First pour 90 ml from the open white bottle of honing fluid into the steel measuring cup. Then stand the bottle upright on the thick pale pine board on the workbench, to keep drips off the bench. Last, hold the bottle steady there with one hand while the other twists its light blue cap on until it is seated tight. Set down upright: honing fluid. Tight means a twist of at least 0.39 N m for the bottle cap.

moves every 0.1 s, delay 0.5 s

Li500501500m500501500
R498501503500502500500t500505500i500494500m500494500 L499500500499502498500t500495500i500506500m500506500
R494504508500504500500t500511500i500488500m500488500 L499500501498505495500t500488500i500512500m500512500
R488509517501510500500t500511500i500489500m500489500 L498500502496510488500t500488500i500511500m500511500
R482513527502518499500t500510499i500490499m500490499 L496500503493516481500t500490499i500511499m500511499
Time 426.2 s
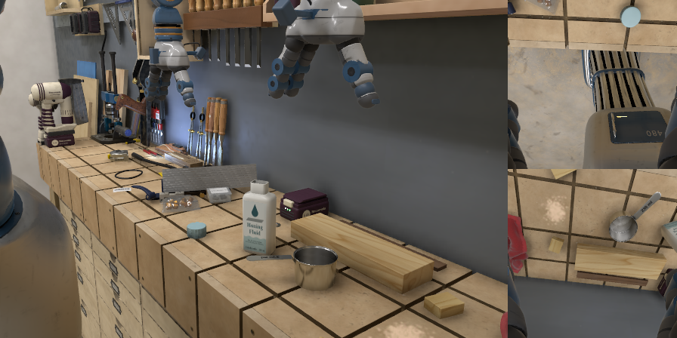C515 R520517400500600500434500575115t500428616i515570617m485570617e457444359 L452531504500600500566500425114t500572616i515429617m485429617e384449477

R477516535502526499500t500510499i500490499m500490499 L495500503493520475500t500496500i500499500m500499500
R474518539503532499500t500502500i500501500m500501500 L496500504494522471500t500493501i500506501m500506501
R475519539504536499500t500508501i500494501m500494501 L496500503495523469500t500498500i500503500m500502500
R476518538504538500500t500502500i500497500m500497500 L497501503498522468500t500497499i500503499
R477517536505539500500t500504500 L497501503500520466500t500498499i500503499m500503499
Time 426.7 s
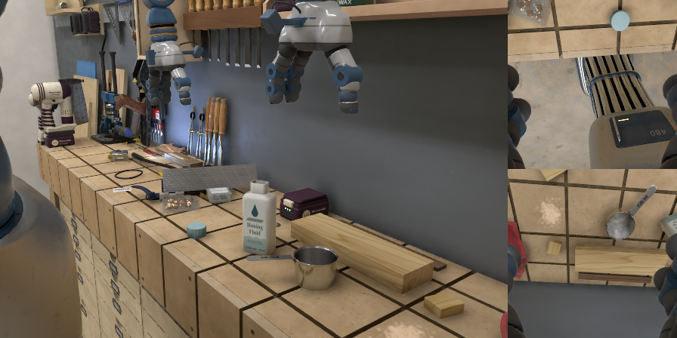C515 R515521407500600501447499585096t500440616i515558618m485558618e457444361 L451532504517598492552485416095t500560616i515442618m485442618e376448480

R478516533505539500500t500502499i500497499m500497499 L497502503502518465500t500491500i500506500m500506500
R478516533505538501500t500507500i500495500m500495500 L497501503504516464500t500481499i500515500m500515500e458542536
R479516532505538502500t500518498i500486499m500486499 L497501503505514463500t500501500i500499500m500500499
R480515532506538502500t500504500i500497500m500497500 L497501504505511464500i500496500m500497500
R480515531506538502500t500495500i500503500m500503500 L497500504506508466500
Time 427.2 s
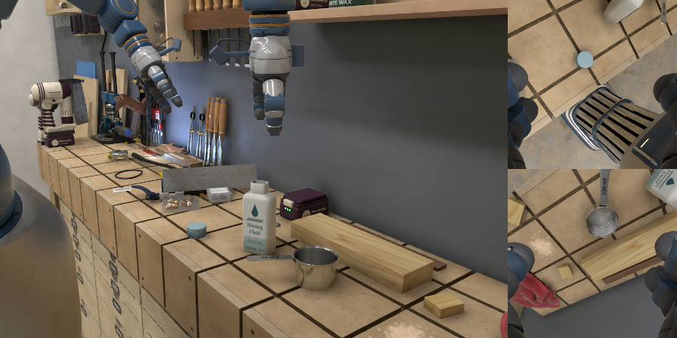C515 R503530426504600505504494600083t500447617i515552618m485552618e458444367 L449532506556578473504465407087t500555616i515446618m485446618e360451488

R480515531506538503500t500491500 L496500504505505473500m500496500
R480515531507538503500 L496501504503503483500
R479516532507538503500 L497502502502501492500
R478517533507538504500 L499501500
R477517535508538505500
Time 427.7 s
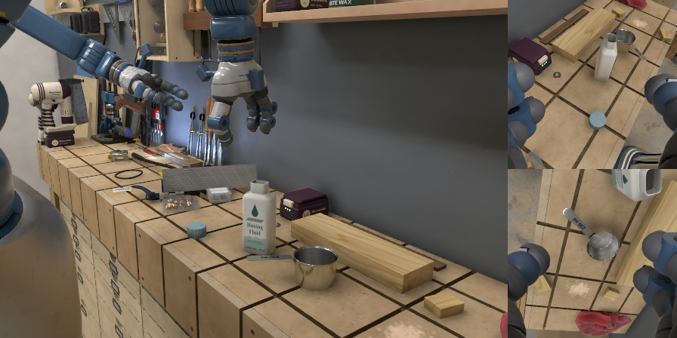C515 R491539444507599511569487571064t500457616i515544617m485544617e458445378 L448533508585533459462486409078t500551616i515450618m485450618e339475506

R476518537508538505500
R476522538507535504500
R476527537507532504500
R478533533506526504500
R482540527504517503500
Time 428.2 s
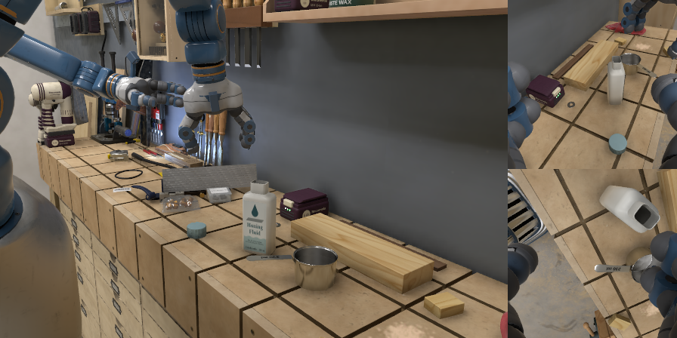C515 R478549464511598517599489499077t500449616i515549617m485549617e453447398 L446534509589516457457500410083t500554616i515448618m485448618e331492511

R488543519503509501500
R492543512
R496535505
R499524501500500500500
R500512499
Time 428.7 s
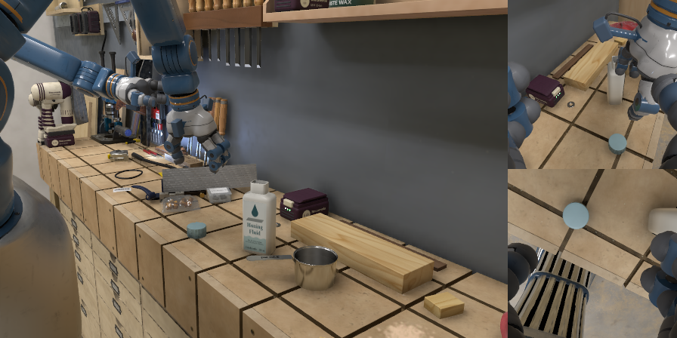C515 R467564482514597521586498450077t500449616i515549617m485549617e443454417 L446534509589516457457500410084t500554616i515448618m485448618e331492511

hold
hold
hold
hold
R500503500t500504500i500497500m500497500
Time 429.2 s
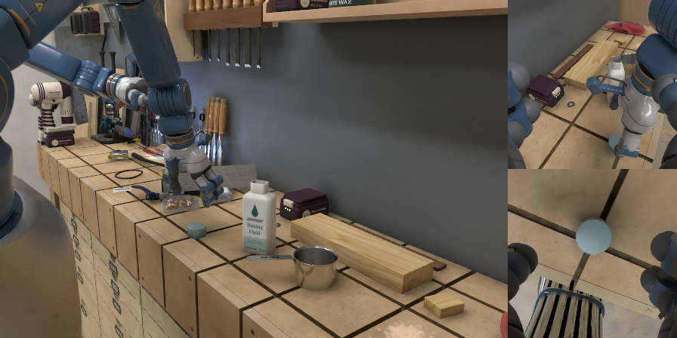C515 R464582486515597521583500445077t500449616i515549617m485549617e440467432 L446534509589516457457500410084t500554616i515448618m485448618e331492511

R500508500t500505500i500495500m500495500
R500514500t500505500
R500520500t500505500i500495500m500495500
R501525500t500505500i500495500m500495500
R501528499t500505500i500495500m500495500
R500524499t500505500i500495500m500495500
R500518499t500505500i500495500m500495500
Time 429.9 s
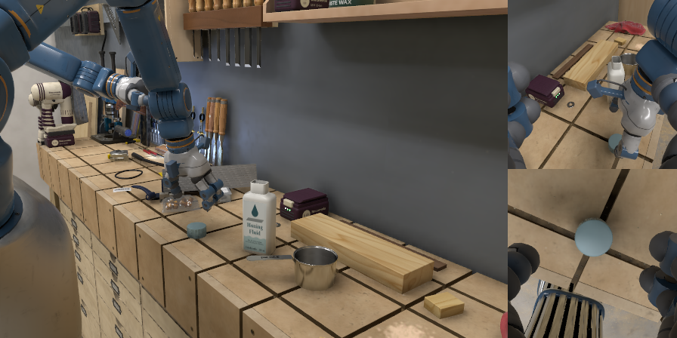C515 R464585486515597522584500445072t500452616i515547617m485547617e441470434 L446534509589516457457500410084t500554616i515448618m485448618e331492511

R500512500t500505500i500495500m500495500
R500508500t500505500i500495500m500495500
R499504500t500505500i500495500m500495500
Rt500505500i500495500m500495500
Rt500505500i500495500m500495500
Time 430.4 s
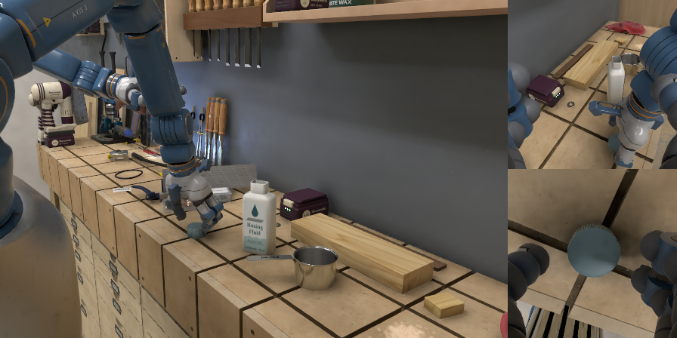C515 R464598486514597521584500445060t500458616i515541618m485541618e441478439 L446534509589516457457500410084t500554616i515448618m485448618e331492511

Rt500505500i500495500m500495500
Rt500505500i500495500m500495500
Rt500505500i500495500m500494500
Rt500505500i500494500m500494500
Rt500499500i500499500m500494500
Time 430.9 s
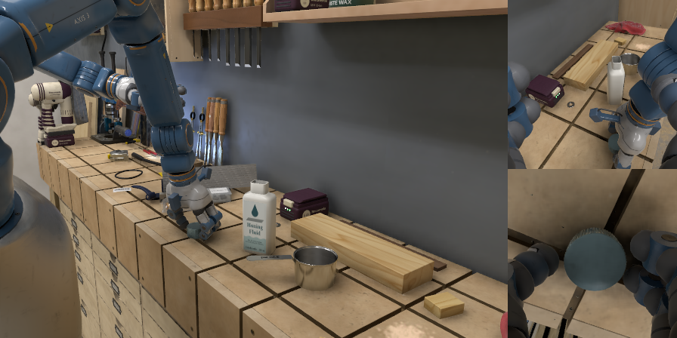C515 R464602486515597522584500445046t500466616i515534618m485534618e441481440 L446534509589516457457500410084t500554616i515448618m485448618e331492511

R500499499t500505498i500495498m500496498
R500494500t500514493i500489495m500490495
R500486500t500521489i500484492m500485492
R500472500t500516493i499487495m500488495
R500460499e502471482
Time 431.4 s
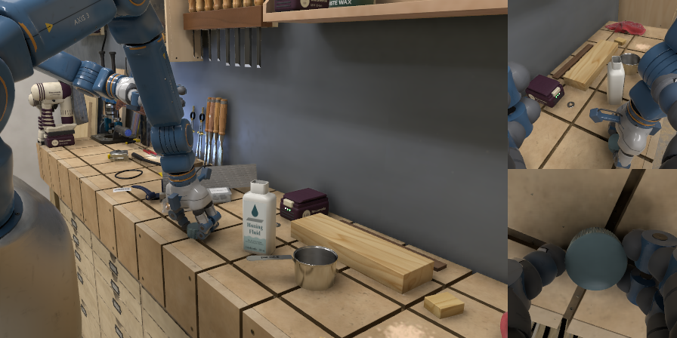C515 R464602486515597522584500445035t500471616i516529618m485529618e441481440 L446534509589516457457500410084t500554616i515448618m485448618e331492511

R500453499t500515493i498486495
R501449499500501501500t500516492i498485494m501486494 L500500499
R502447498500505502500t500518491i498483493m501485493 L502505497
R506449495500509503500t500520489i498481491m501483492 L505511493
R515455488500512504500 L511521487
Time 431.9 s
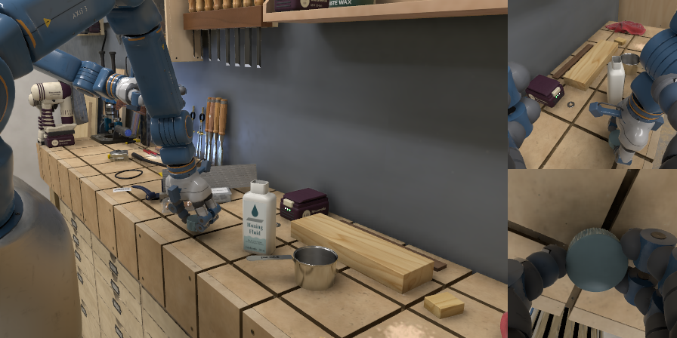C515 R464595486515597522584500445032t500473615i516528617m484527617e441476438 L446534509589516457457500410084t500554616i515448618m485448618e331492511

R526462481499514504500 L516530482
R535474475499516505500 L519537479500500500500
R539486471500517505500 L520540477
R541495469499518505500 L520542476
R542500468499519505500 L520541476
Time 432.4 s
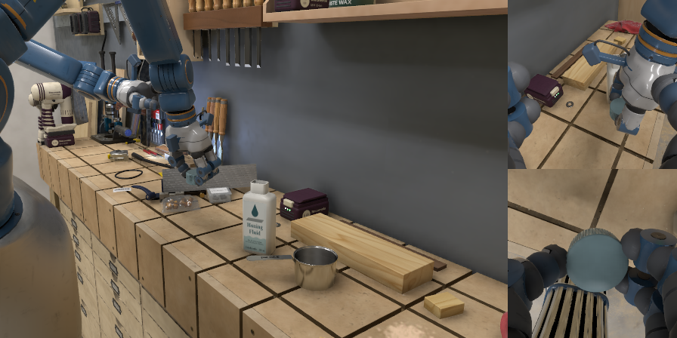C515 R466567485514597521579502439031t500473615i516528617m484527617e441458424 L447536508589516457457500410084t500554616i515448618m485448618e332495512

R542502468499521505500e523504486 L521541476
R542502468499522505500t500519490i497481491m502482492 L521541476
R542502468499521504500 L523540476
R542502468498521504500 L524539477
R542502468498522504500 L525534479
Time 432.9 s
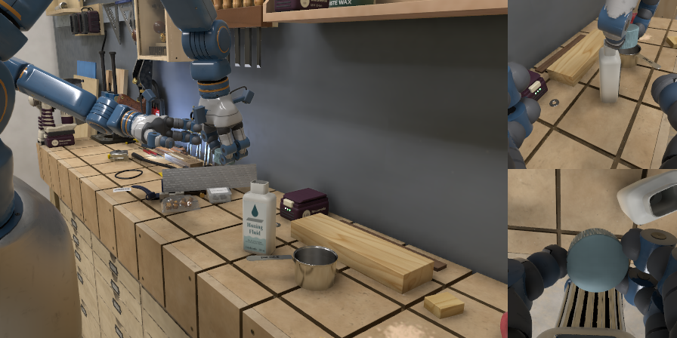C515 R484555472511598516557508418031t500474615i516528617m484527617e449452411 L458556496589515457456500410084t500554616i515448618m485448618e340515517

R542502468498522504500 L525529481
R542502468498522504500 L519520487
R542502468498521503500 L512511493
R541502468498520502500 L505504497
R541502468498519502500m503482491 L501500499
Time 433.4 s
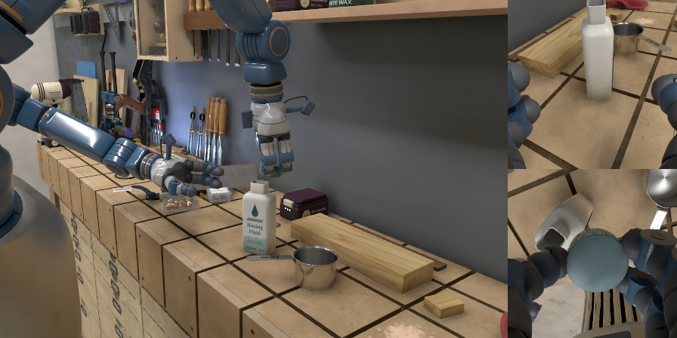C515 R508556454507599511519509402031t500474615i516528617m484527617e461455405 L470579483589515457457500410084t500554616i515448618m485448618e352538515

R541504468498518502500
R541507469498516502500 L500499500
R539514470499515501500
R535522473499513501500
R526531480499509501500
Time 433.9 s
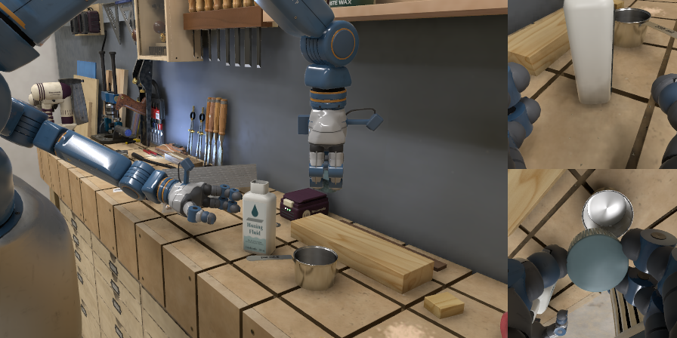C515 R531558437503600505477505403031t500474615i516528617m484527617e471464402 L480589477589516457457500410084t500554616i515448618m485448618e361548511

R515536488499505500500
R507529495
R502517499
R500507500
R499502499
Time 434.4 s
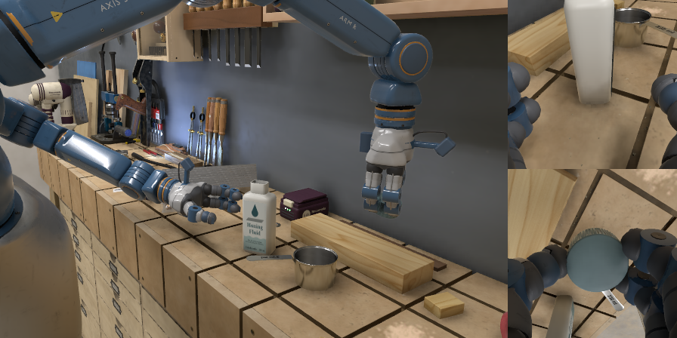C515 R555566419500600501448500415031t500474615i516528617m484527617e486486399 L480589477589516457457500410084t500554616i515448618m485448618e361548511

Ri496481491m504482491
hold
hold
hold
hold
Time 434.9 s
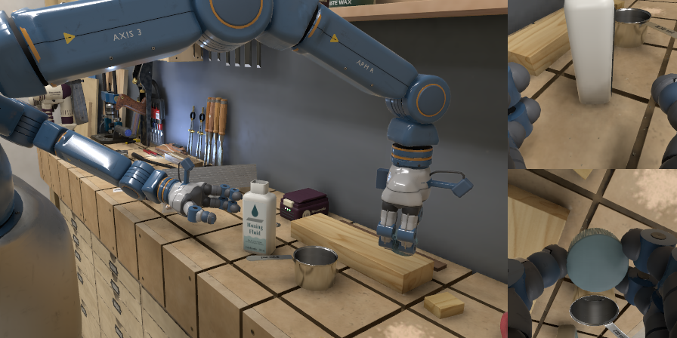C515 R558577417500600500445500416031t500474615i516528617m484527617e489493399 L480589477589516457457500410084t500554616i515448618m485448618e361548511

R499499500
hold
R500499500
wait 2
L503501498t500495500i500504500m500505500
L507504496
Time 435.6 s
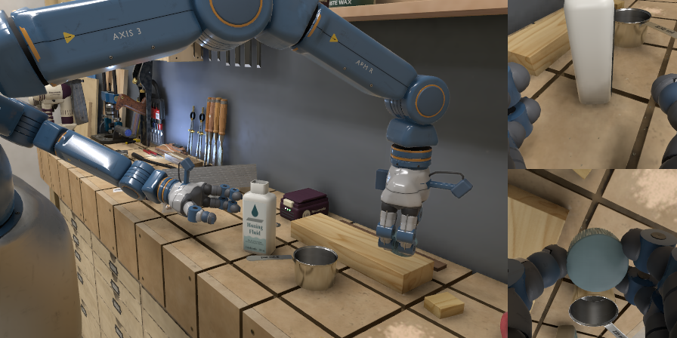C515 R557577417500600500446500416031t500474615i516528617m485527617e489492399 L480589477589516457457500410084t500554616i515448618m485448618e361548511

L513507493t500495500i500504500
L519509490t500495500i500504500m500505500
Ri495481491 L524509487t500495500i500505500m500505500
L526507486t500495500m500505500
L522504489t500495500i500505500m500505500
L516502492t500495500i500505500m500505500
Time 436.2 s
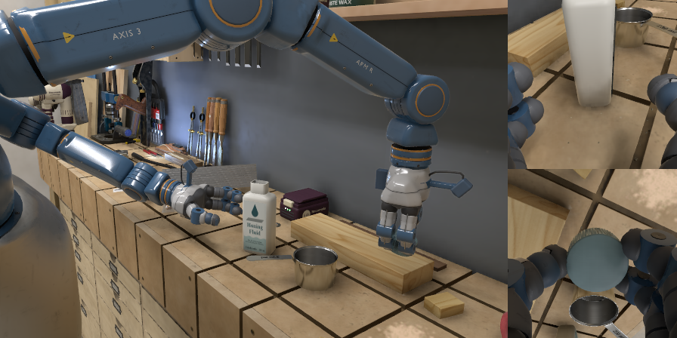C515 R558577417500600500446500416031t500474615i516528617m485527617e489492399 L483590476589516457457500410076t500550616i515451618m485451618e365550510

L511502494t500495500i500505500m500505500
L508501495t500495500i500505500m500505500
L504500497t500495500i500505500m500505500
Lt500495500i500505500m500505500
Lt500495500i500505500m500505500
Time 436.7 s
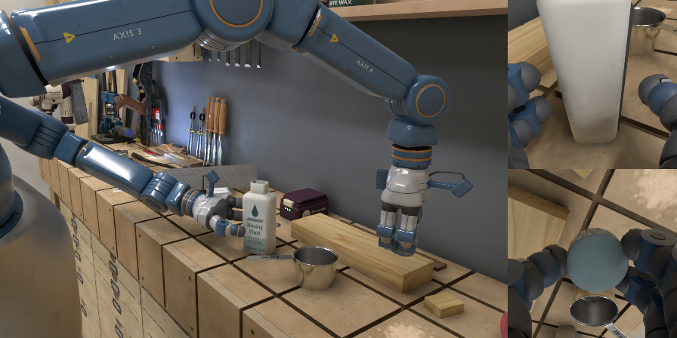C515 R558577417500600500446500416031t500474615i516528617m485527617e489492399 L495594470589516457456500410063t500543616i515456618m485458618e377555505

Lt500495500i500506500m500505500
Lt500495500i500506500m500505500
Lt500495500i500506500m500506500
Lt500495500i500506500m500506500
Lt500498500i500506500m500501500
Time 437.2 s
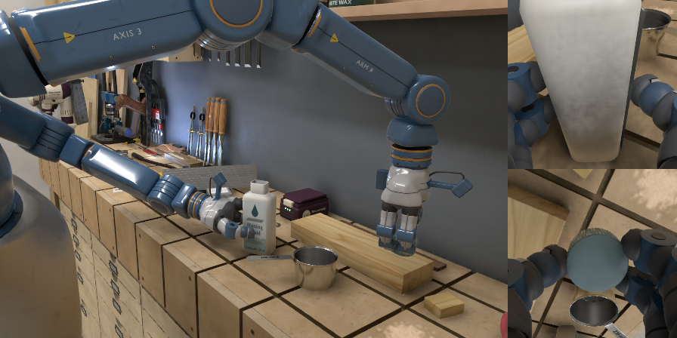C515 R558577417500600500446500416031t500474615i516528617m485527617e489492399 L497594468589516457457500410052t500537616i515462618m485463618e379555504

L500499499t500494498i500504498m500504498
L500494499t500486494i500511496m500511496
L500487499501500499500t500479489i500517492m500518492
Rt500518490i494481490m504482490 L501482500506499498500t500478488i500518492m500518492
L502480499512497496500i500519492m500519492
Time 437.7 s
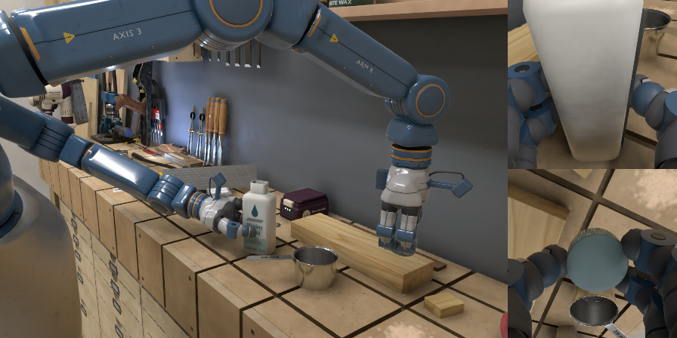C515 R558577417500600500446500416031t500474615i516528617m485527617e489492399 L497594469589516457457500410040t500532616i515469618m485469618e379555504

L505478498516495495500
L510479496517495494500
L516484495517495494500
L520490493517495494500
L521496492517495494500
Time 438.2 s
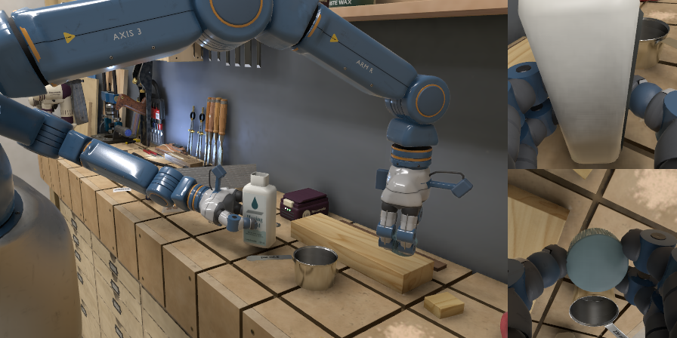C515 R558577417500600500446500416031t500473615i516528617m485527617e489492399 L498589468590517459458507410037t500529615i515470617m484470617e378554505

L522501492517495494500
L522504492517495494500
L522504492517495495500
L522505492517495495500e522504484
L522505492516495494500e525495490
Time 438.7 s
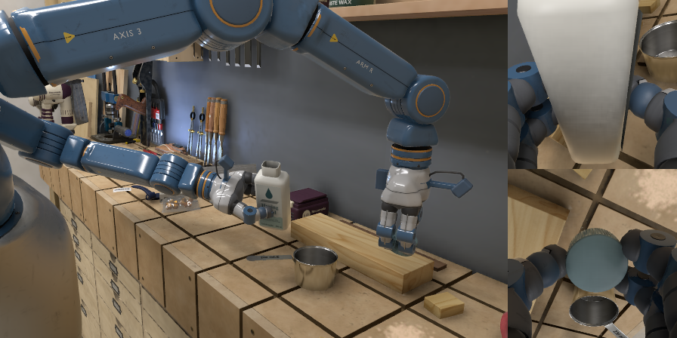C515 R558577417500600500446500416031t500473615i516528617m485527617e489492399 L507581465595518475470543415037t500529615i515470617m484470617e381561500

L521504493515496494500e525492490
L518503493514496495500e523492490
L513501494511497497500e517494492
L507501496507498498500e510497495
L503500499
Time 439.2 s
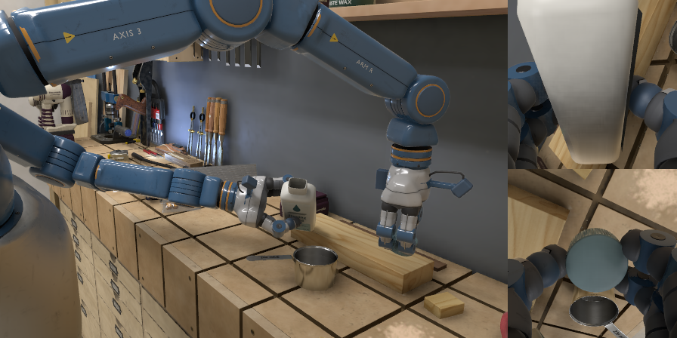C515 R558577417500600500446500416031t500473615i516528617m485527617e489492399 L520583461599513490483570431037t500529615i515470617m484470617e393566490

hold
hold
hold
Lt500480490i501519491m501519492
hold
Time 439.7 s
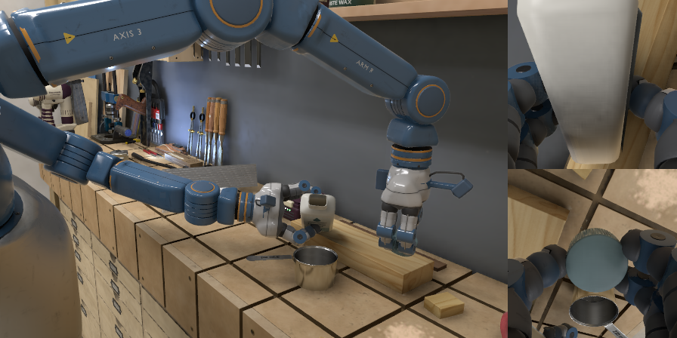C515 R558577417500600500446500416031t500473615i516528617m485527617e489492399 L526585459600509496490582443037t500529615i515470617m484470617e400563486

hold
L499498499
hold
L499499500
hold
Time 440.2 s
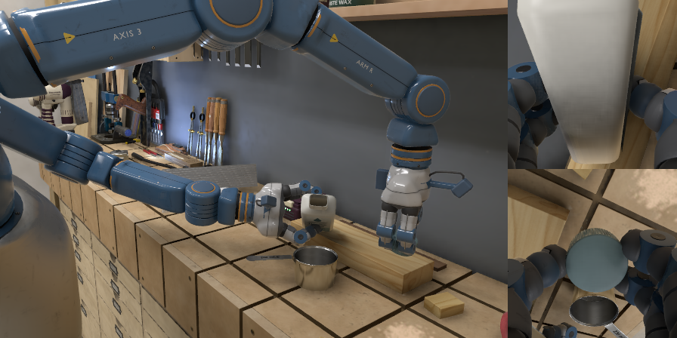C515 R558577417500600500446500416031t500473615i516528617m485527617e489492399 L526585459600509496490582443037t500529615i515470617m484470617e401563486

L499500500502500500500
L500501502507500499500e502496502
L500501504512500497500e505491504
L500502505514500497500e506489504
L500503504515500497500e507489503
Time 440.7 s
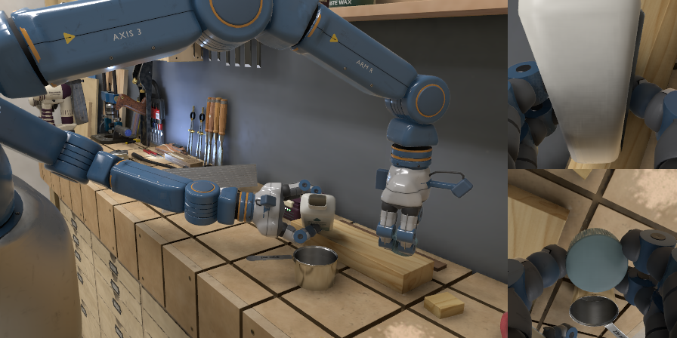C515 R558577417500600500446500416031t500473615i516528617m485527617e489492399 L526585459600509496490582443037t500529615i515470617m485470617e401563486

Rt500518491m505482491 L500505503515500498500e508488503
L500505502514500498500e509488502
L501504502514500497500e510487500
L500505501514500497500e511487499
L500503500513500498500e512486499
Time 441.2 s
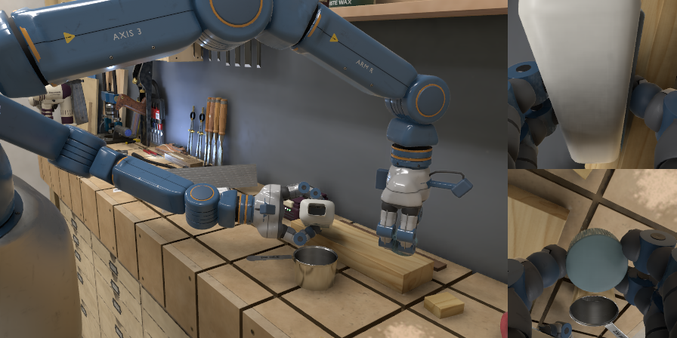C515 R558577417500600500446500416031t500473615i516528617m485527617e489492399 L526586461600506498494592462037t500529615i515470617m485470617e403559488

L500500499511500499500e510486500
L500498500508500499500
L499497500506500499500
hold
L499498499501500500500
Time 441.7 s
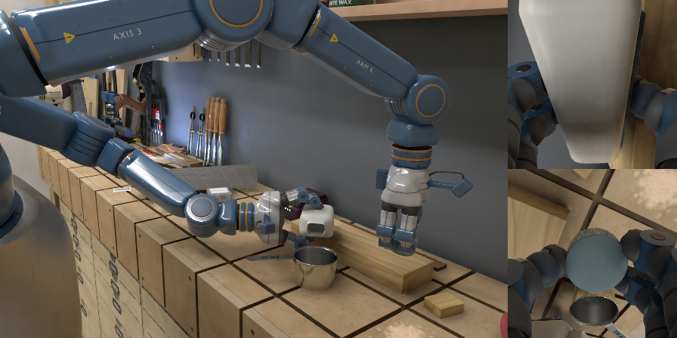C515 R558577417500600500446500416031t500473615i516528617m485527617e489492399 L526589462600502499498599485037t500529615i515470617m485470617e407553488

L500499499501500500500
hold
L499499499501500499500
hold
hold
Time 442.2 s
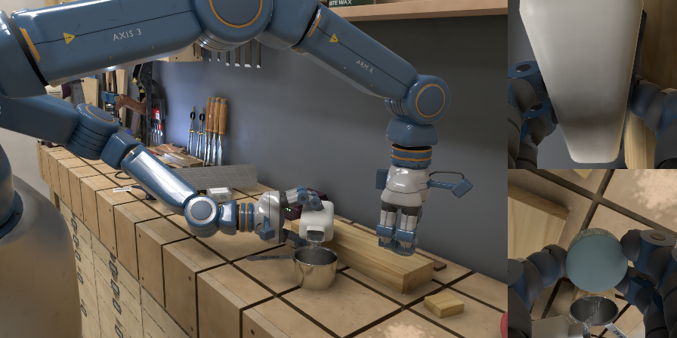C515 R558577417500600500446500416031t500473615i516528617m485527617e489492399 L526588462600501499499600497037t500529615i516470617m485470617e410549488

L500499500501500500500
hold
hold
L499499499501500500500
hold
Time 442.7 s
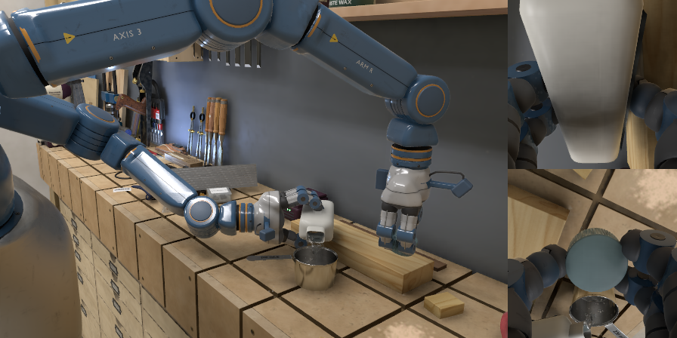C515 R558577417500600500446500416031t500473615i516528617m485527617e489493399 L526588462600500499500600498037t500529615i516470617m485470617e410549488

hold
L500499500501500500500
hold
hold
hold
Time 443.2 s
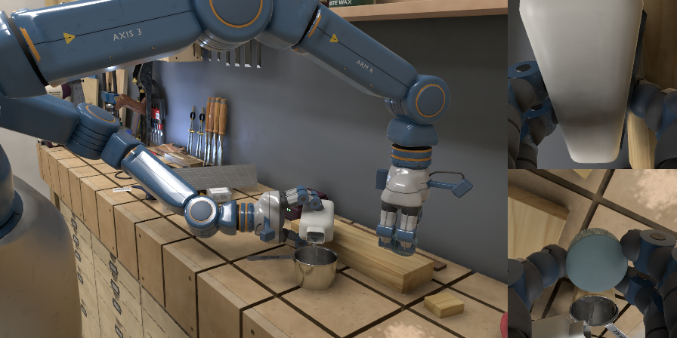C515 R558577417500600500446500416031t500473615i516528617m485527617e489493399 L526588462600500499500600500037t500529615i516470617m485470617e410549488

hold
hold
hold
hold
hold
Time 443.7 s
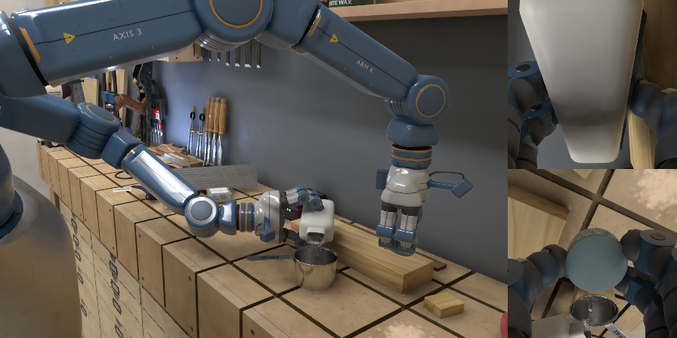C515 R558577417500600500446500416031t500473615i516528617m485527617e489493399 L527588462600500499500600501037t500529615i516470617m485470617e410549488

hold
hold
L499499500501500499500
hold
L500499499501500500500
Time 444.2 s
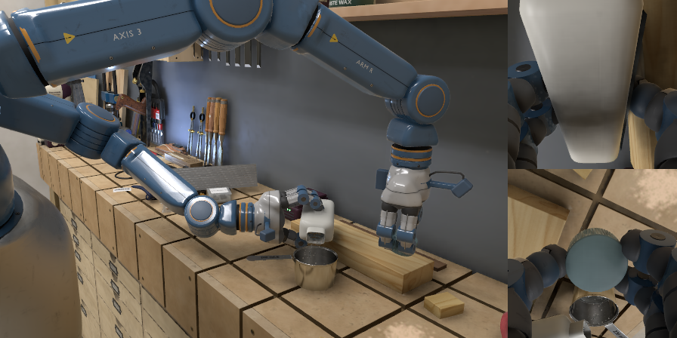C515 R558577417500600500446500416031t500473615i516528617m485527617e489493399 L527588462600500499500600501037t500529615i516470617m485470617e410549488

L500499499
hold
L499499500
Ri493481491m506482491 L499499500501500499500
hold
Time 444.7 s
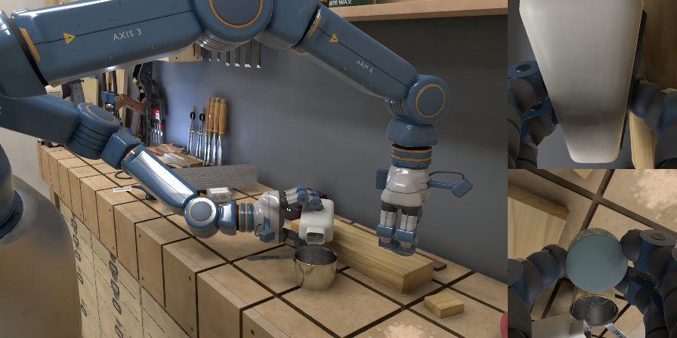C515 R558577417500600500446500416031t500473615i516528617m485527617e489493399 L526588462600500499500600502037t500529615i516470617m485470617e410549488

L500499499501500500500
hold
hold
hold
hold
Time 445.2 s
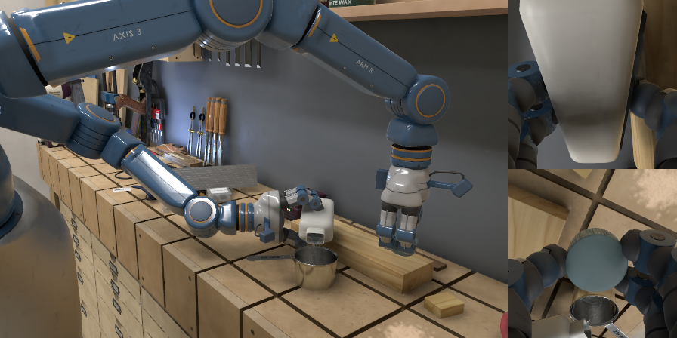C515 R558577417500600500446500416031t500473615i515528617m485527617e489493399 L526588462600499499501600504037t500529615i516470617m485470617e410549488

hold
hold
hold
hold
hold
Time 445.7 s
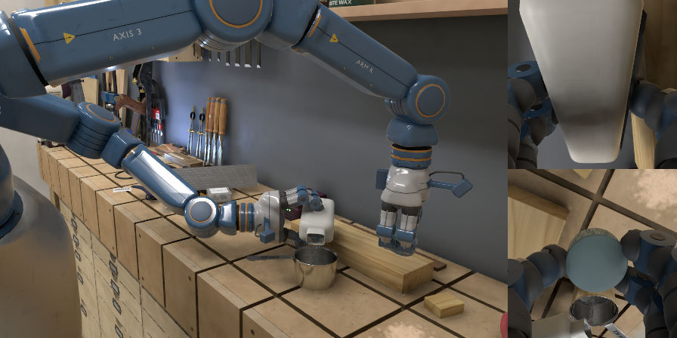C515 R558577417500600500446500416032t500473615i515528617m485527617e489493399 L526588462600499499501600504037t500529615i516470617m485470617e411548488

hold
hold
L499499500502500500500
L499498500503500499500
L500498499503500499500
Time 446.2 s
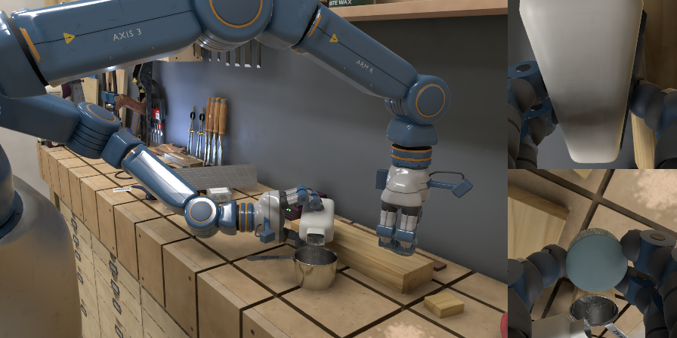C515 R558577417500600500446500416032t500473615i515528617m485527617e489493399 L526588462600499499501600504037t500529615i516470617m485470617e411548488

L500499499
L499499500500500500500
L499500500499500500500
L500500500498500500500
hold
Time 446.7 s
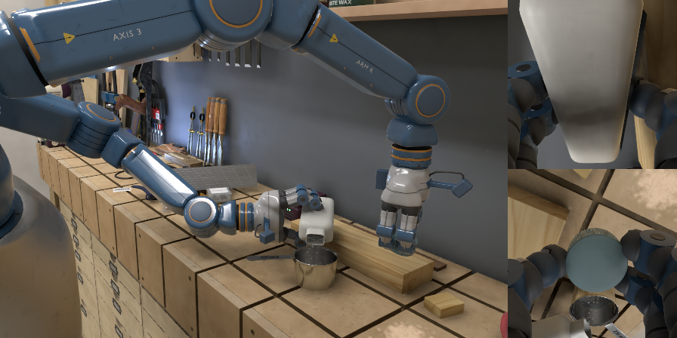C515 R558577417500600500446500416032t500473615i515528617m485527617e489493399 L526587462600499499501600508037t500529615i516470617m485470617e411548488

hold
hold
hold
hold
hold
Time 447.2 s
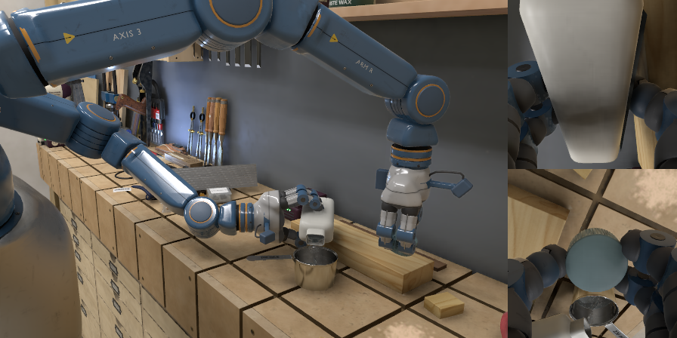C515 R558577417500600500446500416032t500473615i515528617m485527617e489493399 L526587462600499499501600506037t500529615i516470617m485470617e411548488

hold
hold
hold
hold
L499499500501500500500
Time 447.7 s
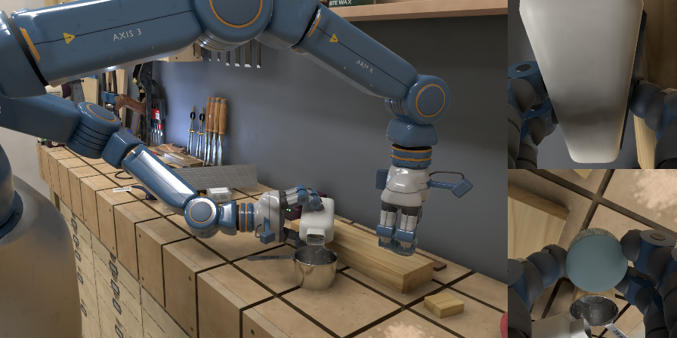C515 R558577417500600500446500416032t500473615i515528617m485527617e489493399 L526587462600499499501600506037t500529615i516470617m485470617e411548488

hold
hold
L500499499499500500500
hold
hold
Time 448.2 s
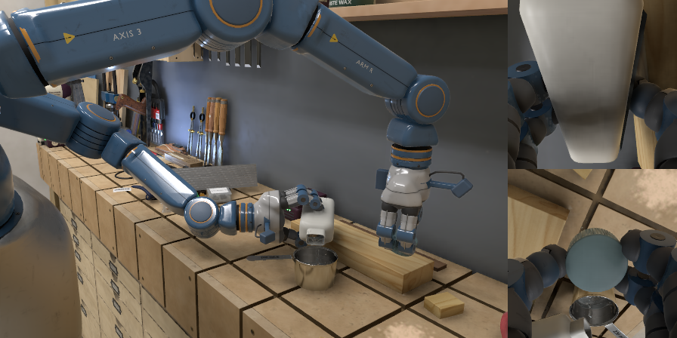C515 R558577417500600500446500416032t500473615i515528617m485527617e489493399 L526587462600499499501600507037t500529615i516470617m485470617e411548488

L499500500
hold
hold
hold
hold
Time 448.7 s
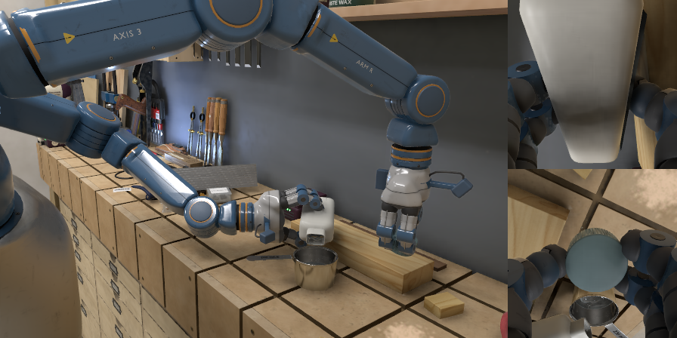C515 R558577417500600500446500416032t500473615i515528617m485527617e489493399 L526587462600499499501600506037t500529615i516470617m485470617e411548488

hold
hold
hold
hold
hold
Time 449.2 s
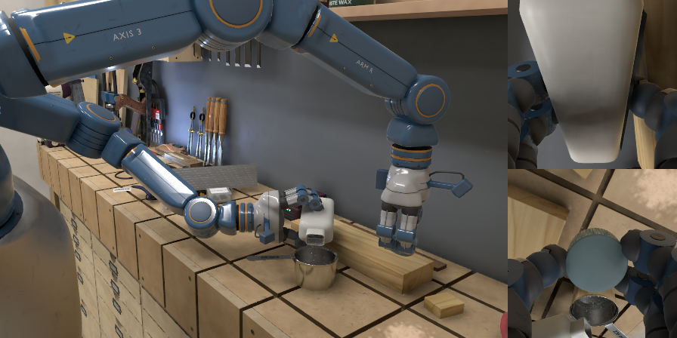C515 R558577417500600500446500416032t500473615i515528617m485527617e489493399 L526587462600499499501600506037t500529615i516470617m485470617e411548488

hold
L500499500501500500500
L500499500502500500500
hold
L499499499
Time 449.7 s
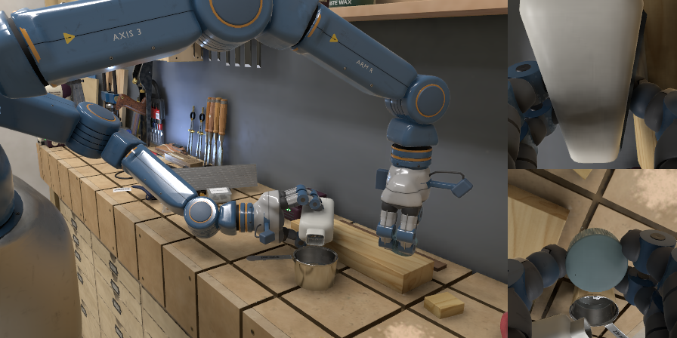C515 R558577417500600500446500416032t500473615i515528617m485527617e489493399 L526587462600499499501600506037t500529615i516470617m485470617e411548488

hold
hold
L500499500
hold
hold
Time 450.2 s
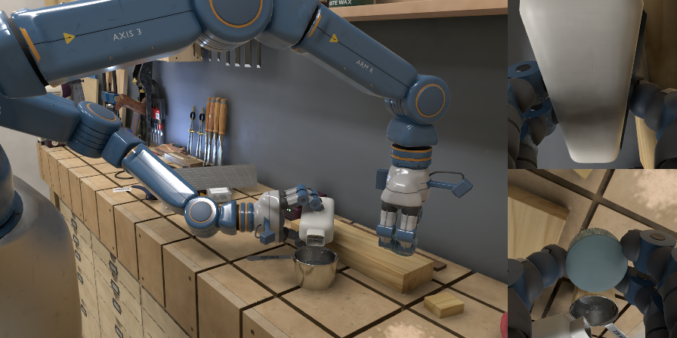C515 R558577417500600500446500416032t500473615i515528617m485527617e489493399 L526587462600499499501600508037t500529615i516470617m485470617e411548488

hold
hold
hold
hold
hold
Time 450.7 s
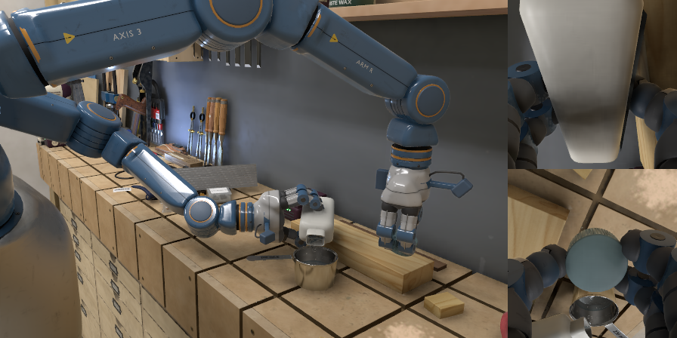C515 R558577417500600500446500416032t500473615i515528617m485527617e489493399 L526587462600499499501600508037t500529615i516470617m485470617e411548488

hold
hold
hold
hold
hold
